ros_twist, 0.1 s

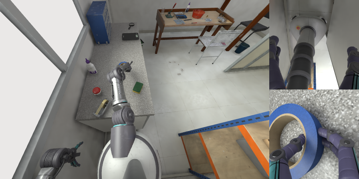R -10 -723 19, -3 -70 -72, -79 46 -41, 15, tips 0 -15 96, 8 9 97, -8 13 97. L 272 -48 76, 0 0 -100, 0 -100 0, 83, tips 0 50 96, 8 -49 97, -8 -49 97. Camera -25 -69 664, -4 -52 -85, -100 8 0

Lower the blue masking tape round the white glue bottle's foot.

right_twist: {linear: {x: 0.013, y: -0.003, z: 0.135}, angular: {x: 0.00, y: 0.00, z: 0.00}}
right_gripper: {position: 0.000}
right_thumb: {thumb_x: 0.000, thumb_y: 0.000, thumb_z: 0.000}
right_index: {index_x: 0.000, index_y: 0.000, index_z: 0.000}
right_middle: {middle_x: 0.000, middle_y: 0.000, middle_z: 0.000}
left_twist: {linear: {x: 0.000, y: 0.000, z: 0.000}, angular: {x: 0.00, y: 0.00, z: 0.00}}
left_gripper: {position: 0.083}
left_thumb: {thumb_x: 0.000, thumb_y: 0.000, thumb_z: 0.000}
left_index: {index_x: 0.000, index_y: 0.000, index_z: 0.000}
left_middle: {middle_x: 0.000, middle_y: 0.000, middle_z: 0.000}
